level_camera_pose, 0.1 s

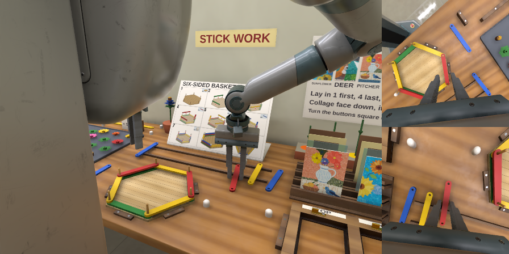R 141 419 735, 3 100 9, -95 0 31, 27. L -185 318 774, 0 100 0, -54 0 84, 36. Base. Camera 440, 0 32 95, 100 1 0
R535605434503600509405500531027 L454579443500600500446500584036 B500500500

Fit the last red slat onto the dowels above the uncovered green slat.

hold
